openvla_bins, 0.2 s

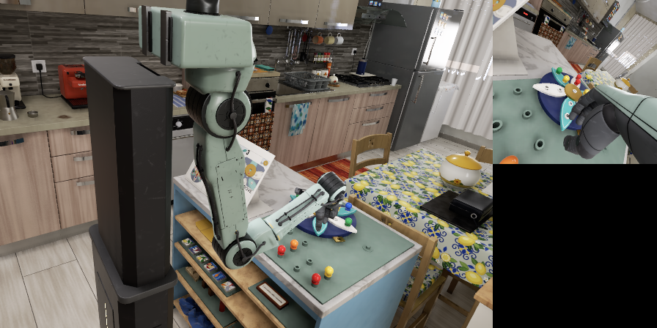R 268 212 1282, -8 88 48, 39 -41 82, 33, tips 19 30 148, 31 82 150, 8 82 150, -13 49 79. Base. Camera 812, 11 -90 -43

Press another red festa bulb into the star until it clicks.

101 133 110 130 102 116 73 128 128 128 128 128 128 128 128 128 128 128 128 128 128 128
